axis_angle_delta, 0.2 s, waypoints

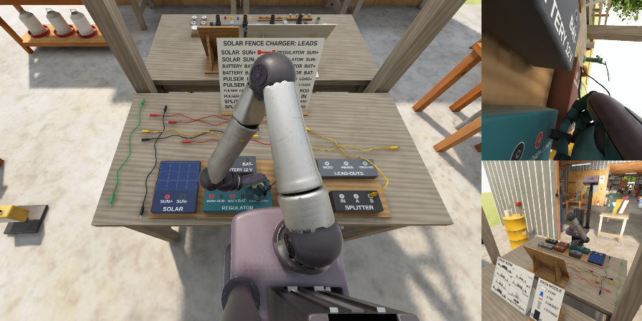R 242 59 917, -50 -60 -62, 77 -64 0, 1, tips 14 34 107, 19 56 108, 6 44 66, -10 42 58, -22 40 53. Base. Head 0 62. Camera 7 155 1642, 47 0 -88, 0 -100 0

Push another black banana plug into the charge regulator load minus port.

position: 0.0 -0.1 0.0; rotation: 0.22 -0.96 -0.16 0.1; gripper: 0.8; thumb: 0.4 -0.5 0.1; index: -0.1 0.8 0.0; middle: 0.0 0.0 0.8; ring: 0.0 -0.2 0.7; little: 0.1 -0.1 0.6
base: 0.0 0.0 0.0
